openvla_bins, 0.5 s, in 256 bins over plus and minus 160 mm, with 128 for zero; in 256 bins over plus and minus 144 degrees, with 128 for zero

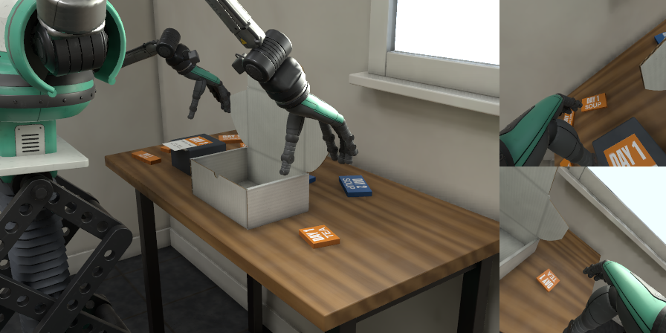R 109 -9 988, 2 94 33, 83 -20 52, 96, tips 15 -12 123, 21 106 124, 4 106 125, -13 107 122, -28 104 102. L -110 -152 1570, 2 94 33, -83 20 -52, 96, tips 15 12 123, 21 -106 124, 4 -106 125, -13 -107 122, -28 -104 102. Base. Camera 1298, -2 -94 -33

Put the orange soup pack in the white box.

128 128 128 128 128 128 255 128 128 128 128 128 128 128 128 128 128 128 128 128 128 128 128 128 128 128 128 128 255 128 128 128 128 128 128 128 128 128 128 128 128 128 128 128 153 113 128
